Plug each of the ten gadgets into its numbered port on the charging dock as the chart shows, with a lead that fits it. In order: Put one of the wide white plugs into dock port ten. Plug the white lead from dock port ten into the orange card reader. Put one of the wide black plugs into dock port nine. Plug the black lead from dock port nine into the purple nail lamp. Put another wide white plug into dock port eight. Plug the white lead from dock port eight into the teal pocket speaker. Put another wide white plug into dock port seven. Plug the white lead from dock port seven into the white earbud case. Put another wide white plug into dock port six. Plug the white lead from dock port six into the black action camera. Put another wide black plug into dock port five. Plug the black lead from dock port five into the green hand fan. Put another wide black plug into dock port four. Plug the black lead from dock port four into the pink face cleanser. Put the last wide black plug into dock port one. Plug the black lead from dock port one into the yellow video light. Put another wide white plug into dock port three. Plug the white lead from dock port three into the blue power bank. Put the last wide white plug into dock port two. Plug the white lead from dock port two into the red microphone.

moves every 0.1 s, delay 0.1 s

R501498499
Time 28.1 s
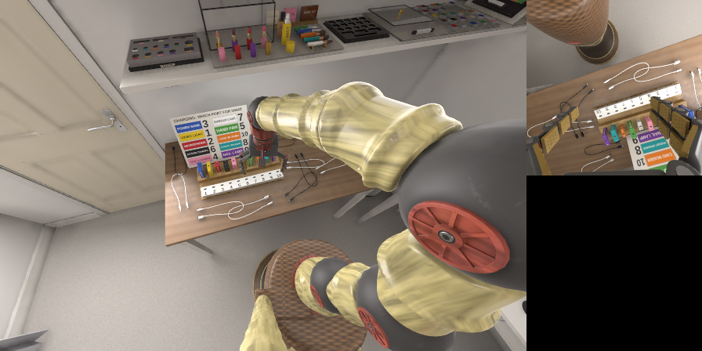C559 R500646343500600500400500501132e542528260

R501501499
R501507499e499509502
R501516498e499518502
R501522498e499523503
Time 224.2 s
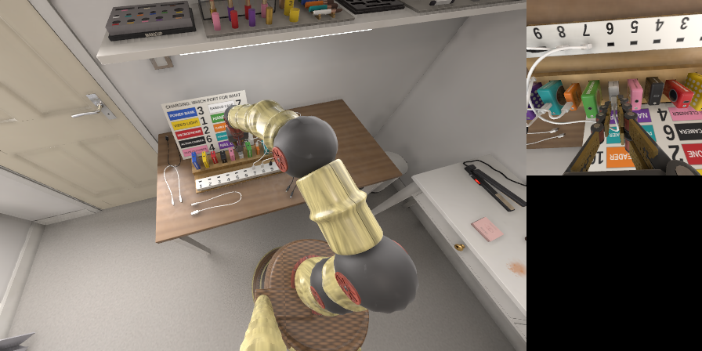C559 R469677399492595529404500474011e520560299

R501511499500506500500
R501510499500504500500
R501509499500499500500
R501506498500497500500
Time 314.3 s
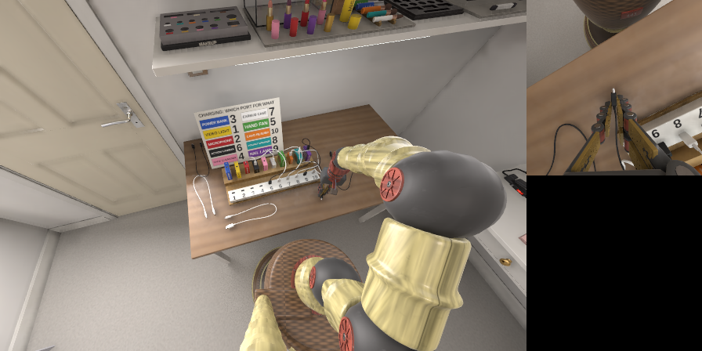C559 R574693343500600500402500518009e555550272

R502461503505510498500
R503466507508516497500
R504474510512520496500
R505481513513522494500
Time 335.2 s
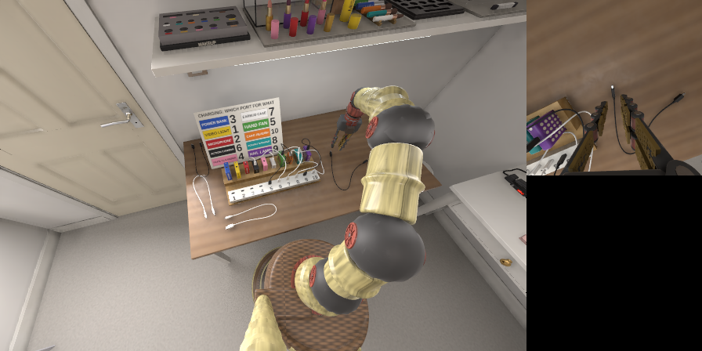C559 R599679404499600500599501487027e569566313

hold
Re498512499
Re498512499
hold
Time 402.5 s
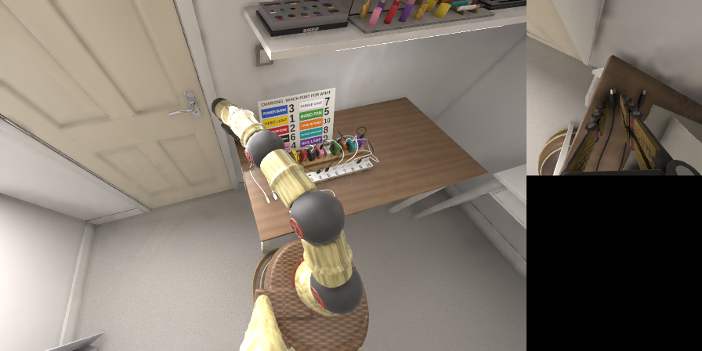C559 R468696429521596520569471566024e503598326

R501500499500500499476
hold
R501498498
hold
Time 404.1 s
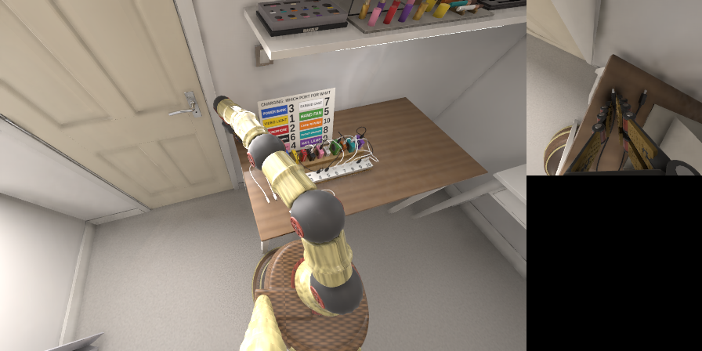C559 R468696429516598514571479567008e505601329

R502503499491500510500
R501503498492500508510
hold
R501503497
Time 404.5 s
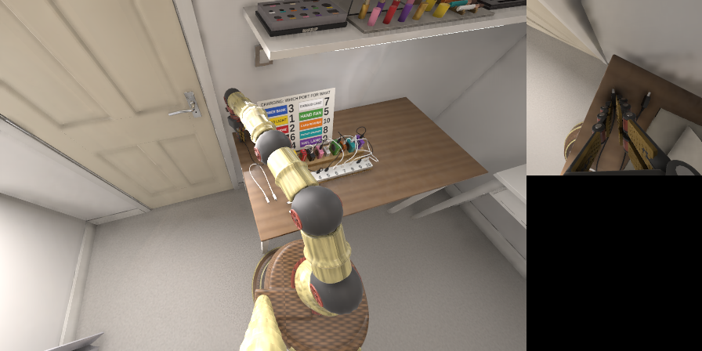C559 R468696430501600501572498569007e509604334

R501506497
R501507497
R502500499500500501494
R502498498
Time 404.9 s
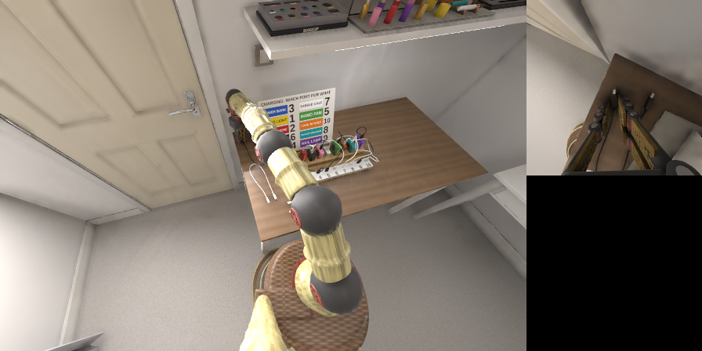C559 R469698429500600500572500569017e510605334

Re499521503
Re498520503
hold
Re497516504
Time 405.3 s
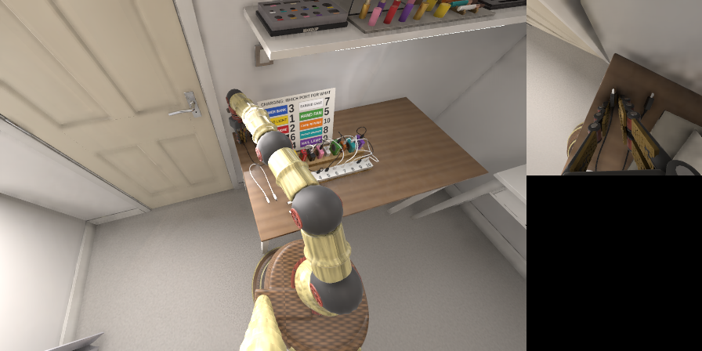C559 R469698429500600500572500569017e510606334

R501497499500500500489
hold
hold
hold
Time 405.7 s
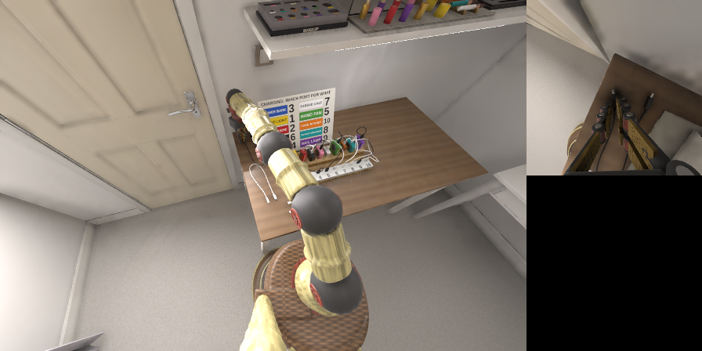C560 R469698429500600500572500569008e510606334

hold
hold
hold
R501495497
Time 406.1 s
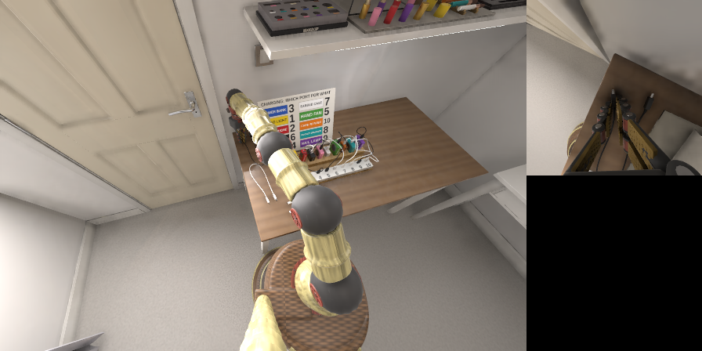C560 R469698429500600500572500569007e510606334

R500491495
R498484490500498500500
R495477484500494500500
R492472475500486500500
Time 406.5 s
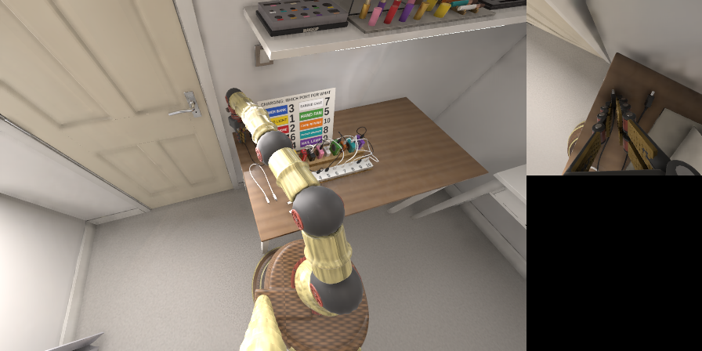C560 R468695427500600500572500570007e510603332

R489472467500479500500
R487473463500474500500
R487475460499472499500
R488478458499470499500
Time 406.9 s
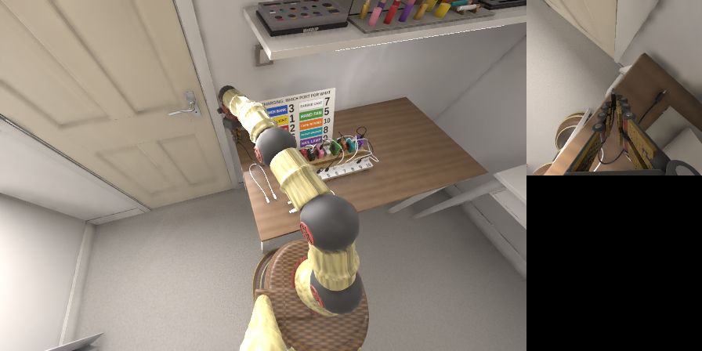C559 R463684415500600501550499587007e510590322

R488481458499470500500
R489482457498470500500
R489483456498469500500
R490485456499469500500
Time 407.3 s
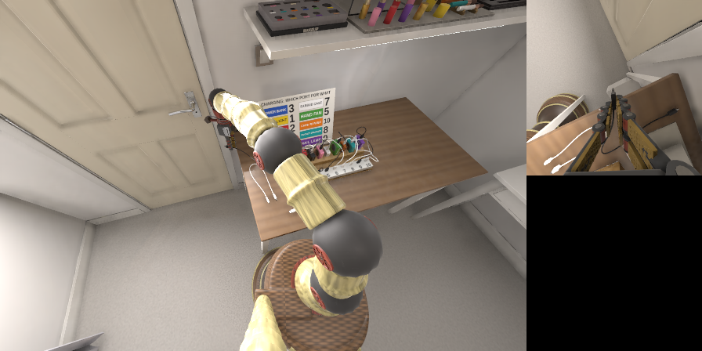C559 R458676398500600501508499600007e510578310

R491486455499469500500
R493488455499469499500
R494489455499469500500
R495490455499469500500
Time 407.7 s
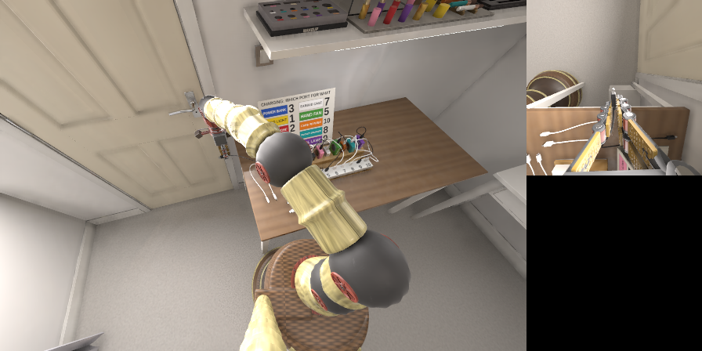C559 R454671380500600501463499593007e512569297

R497490456499468500500
R499492456499468499500
R501494456499468499500
R504495457499468499500
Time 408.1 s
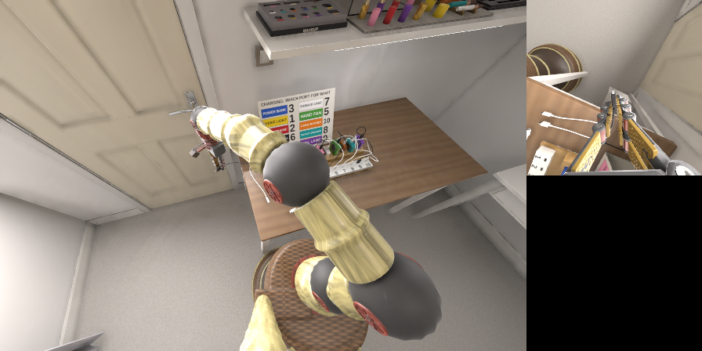C559 R452668362500600501426499567007e516562285

R506495458499467500500
R510497460500467499500
R514499462501468499500
R518501465503468499500
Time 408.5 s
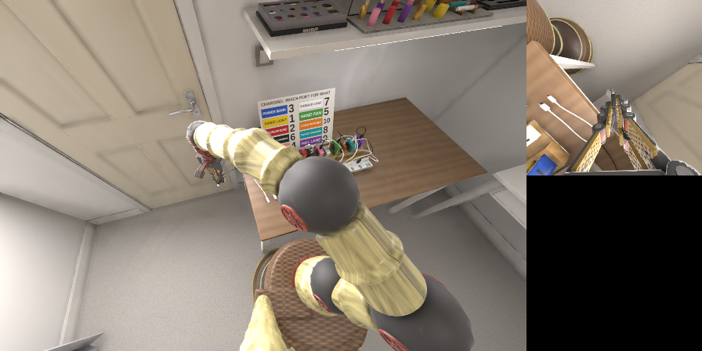C559 R454667344500600502403500525007e522557274

R521501469504468500500
R525503474506468501500
R528504480507469502500
R531505485508469503500
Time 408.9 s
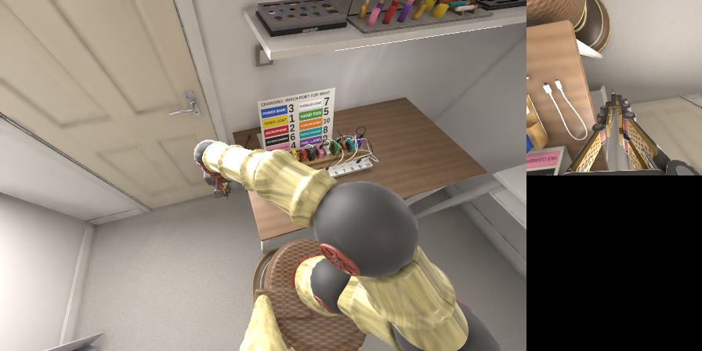C559 R462668331497600509403499478007e533553261

R532505490509470504500
R533506494509471505500
R534506498508473506500
R532506502507475507500
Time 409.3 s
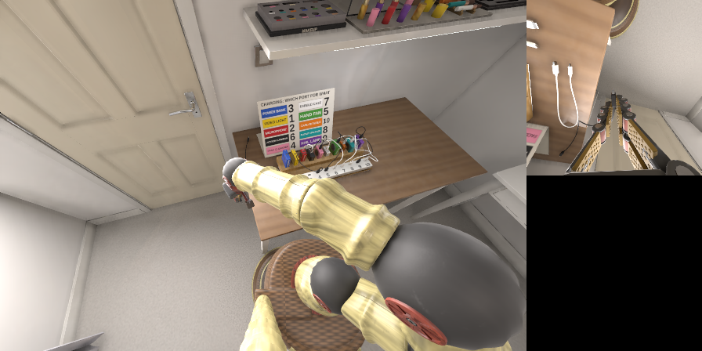C559 R475672327485597519422500438007e547552248

R530506505507476507500
R529506506506478507500
R528506507505479507500
R527506508504479507500
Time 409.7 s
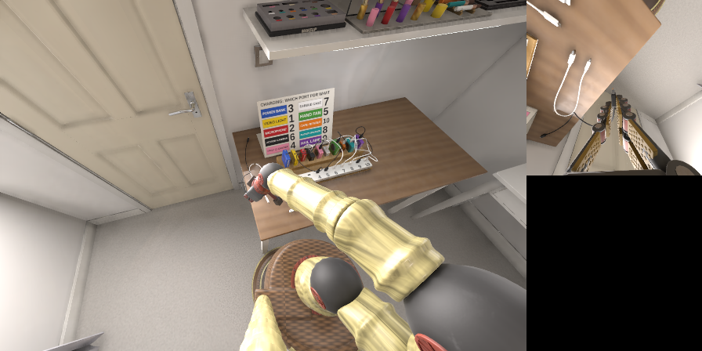C559 R487675329467592519448499415007e553556238

R527506511504478508500
R528506513503478509500
R529506514503478509500e490510531
R530507515502477508500e494505545
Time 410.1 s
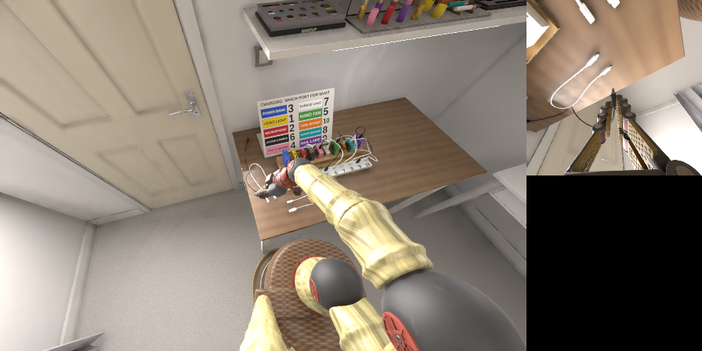C559 R499678334450586511477499403007e550563240

R530508516501477507500
R531509518500478506500
R531509520500480506500
R530511520500484504500
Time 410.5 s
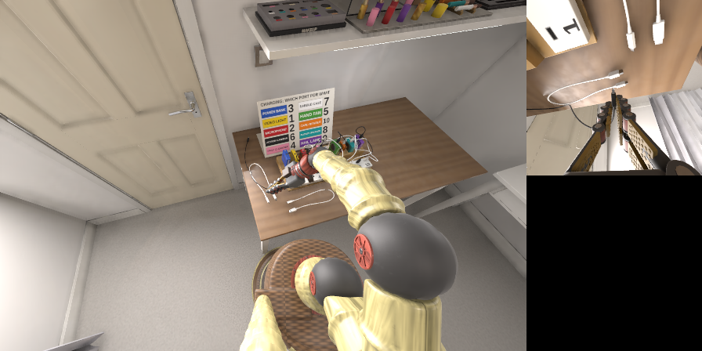C559 R512681341440580494510500400007e549567260

R527512519500489502500
R521510515
R515508510
R509505505501500499500
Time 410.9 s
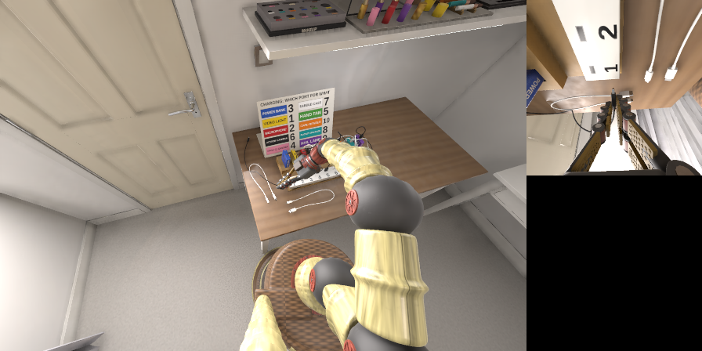C559 R523687349438576482527500404007e553573277

R505503502
Re505478526
R500499500500500500500
Re504477524
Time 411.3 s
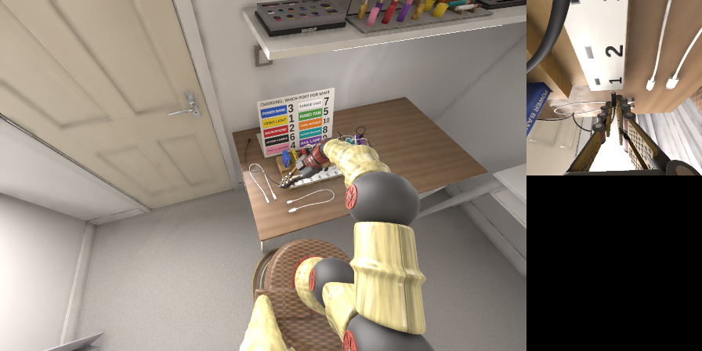C559 R526689351439577483527500404007e554574279

Re504477524
R501499499
Re504477524
R501499499500499501500
R500500499
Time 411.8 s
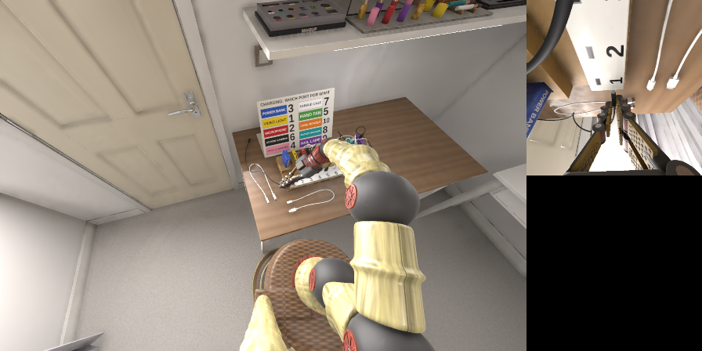C559 R526689351439577483527500404007e554574279

R500500499500500500500
hold
R501498499
hold
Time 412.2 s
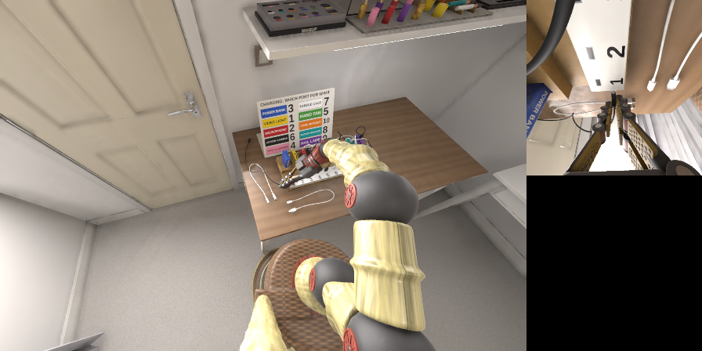C559 R525689351438577482527500404007e554574280

R502498500500500500509
R503499500
R505499500
R507500500500500499500
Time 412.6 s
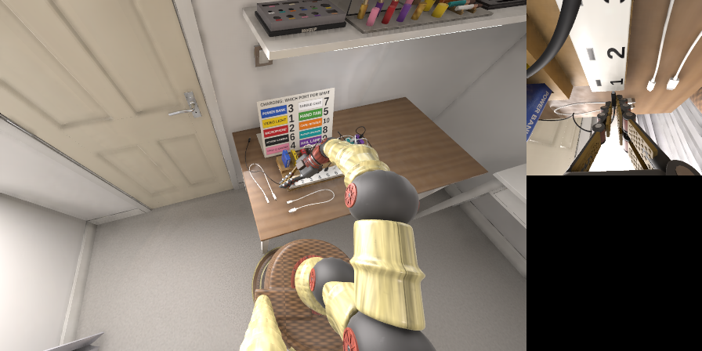C559 R526689351438577482527500404007e554574280

R506499501502500496500
R504498501503500490500
R504497501505500485500
R504496500505500483500
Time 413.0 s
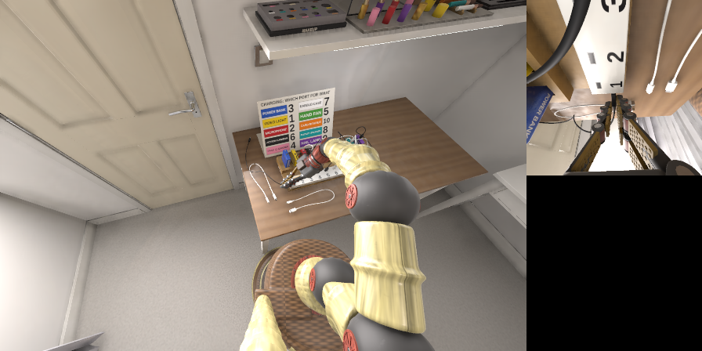C559 R528689352443581483527500404009e554573279

R503496500506500482500
R501496500506500482500
R500496500506499482500
R501496500505499482500
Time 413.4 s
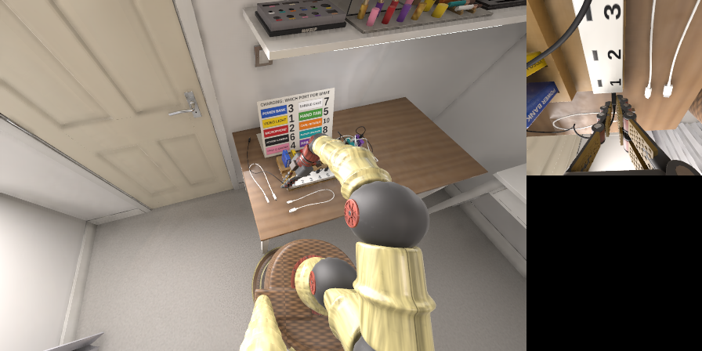C559 R528689352465593490527500404009e549568270

R501497500505500482500
R501497500505500483500
R500497499505500483500
R501497499505500483500
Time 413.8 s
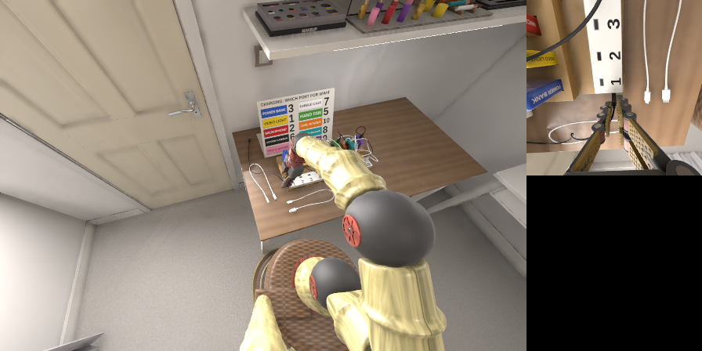C559 R528688352490599497528500404009e546565265

R501498499506500482500
R501498499506500482500
R501497500505500484500
R501497500503500488500
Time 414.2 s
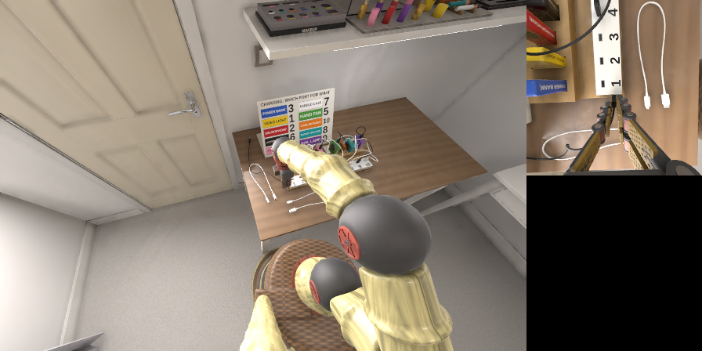C559 R528688352516599505527500404009e543565264

R501498500502500492500
Re494485512
Re495484510
hold
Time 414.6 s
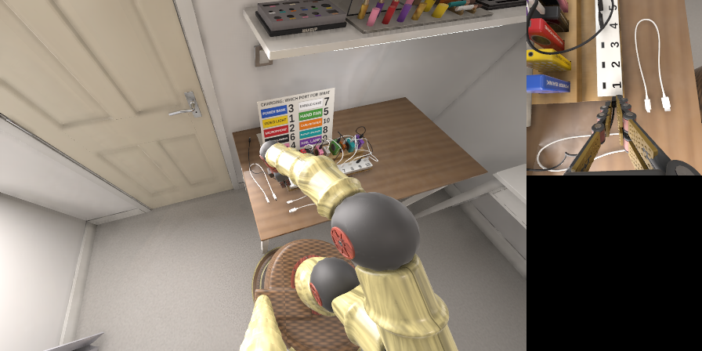C559 R527688352528596508527500404008e541564265

R502499499500500500490
hold
hold
hold
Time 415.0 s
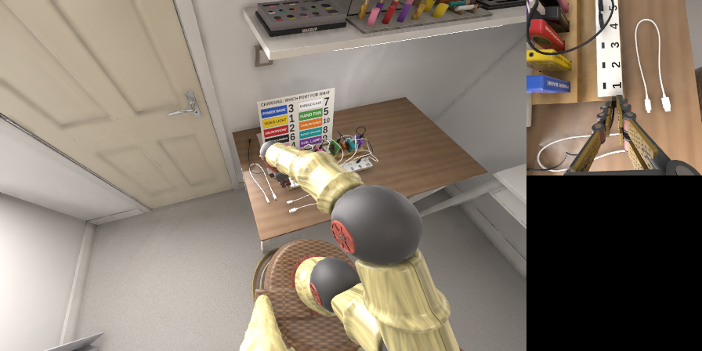C559 R527688352528596508527500404008e541563266

hold
hold
hold
hold
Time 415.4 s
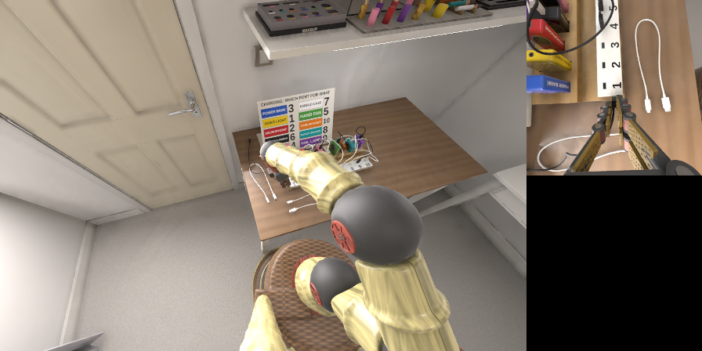C559 R528688352528596508527500404008e541563266

R500498498
R497496497
R494493497
R493490497
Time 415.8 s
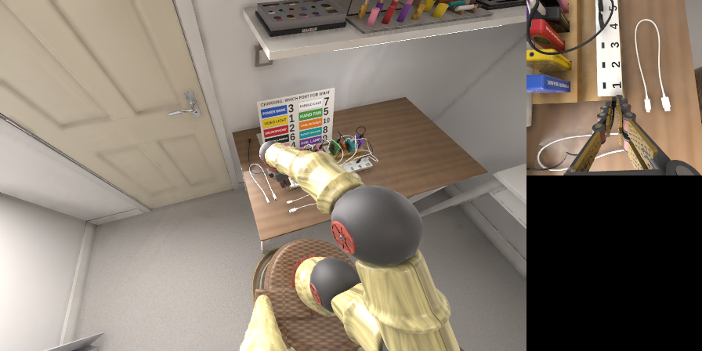C559 R527687352528596508527500404007e540562266

R494488497
R496489498
R499492498
hold
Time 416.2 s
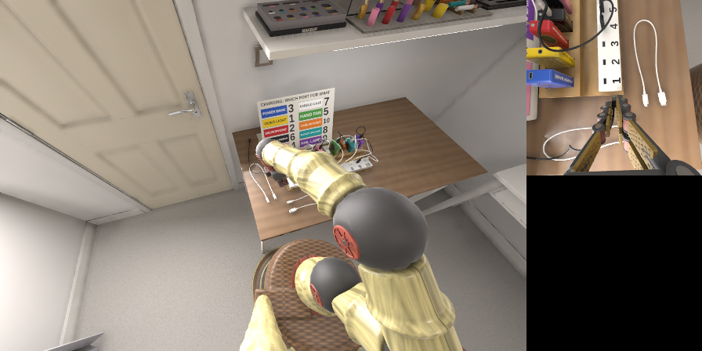C559 R524683351528596508527500404007e540561265

hold
hold
R502493500500500501500
R504486502499500503500
R508477505498500506500
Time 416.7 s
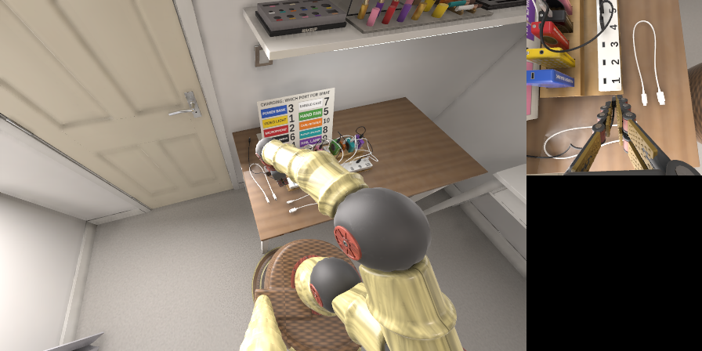C559 R524682351528596508527500404007e541560264

R513474508497501509500
R517477511497501512500
R519484513497501513500
R516492513497501511500
